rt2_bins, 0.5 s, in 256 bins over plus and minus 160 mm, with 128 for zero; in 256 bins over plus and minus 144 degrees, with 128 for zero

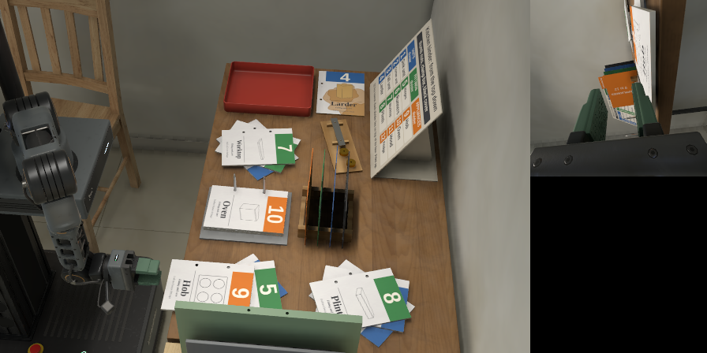R 382 -248 54, 100 -1 0, 0 0 -100, 32. Base. Camera 734 -1238 1464, -6 69 -73, 100 9 0

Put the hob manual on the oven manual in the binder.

0 130 126 111 128 128 128 168 128 128 128
